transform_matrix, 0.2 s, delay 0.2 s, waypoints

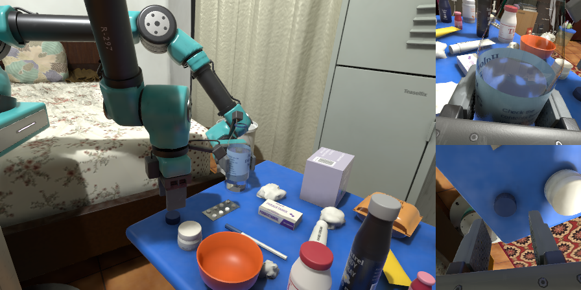R 550 -98 714, 0 0 -100, 37 -93 0, 46. L 711 28 729, 17 -99 0, -99 -17 0, 59. Camera 596 -570 1025, 9 92 -38, 100 -8 4
right matrix: 0.928 0.371 0.004 0.550 0.371 -0.928 0.001 -0.098 0.004 0.000 -1.000 0.714; gripper: 0.046
left matrix: 0.000 -0.986 0.165 0.711 0.001 -0.165 -0.986 0.028 1.000 0.000 0.001 0.729; gripper: 0.059

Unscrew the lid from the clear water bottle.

right matrix: 0.928 0.371 0.002 0.532 0.371 -0.928 -0.001 -0.157 0.002 0.001 -1.000 0.785
left matrix: 0.000 -0.986 0.165 0.711 0.001 -0.165 -0.986 0.027 1.000 0.000 0.001 0.730; gripper: 0.057
